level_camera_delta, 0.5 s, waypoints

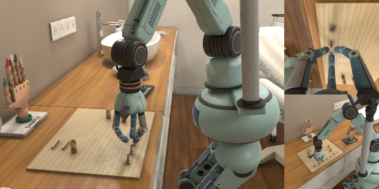R -36 420 738, 0 100 0, -78 0 62, 16, tips 0 -16 147, 14 8 147, -13 8 146. Base. Camera 482, 0 36 93, 100 1 0

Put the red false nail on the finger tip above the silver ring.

R500524498500502500501t500500500i500500499m500500500 B500500500
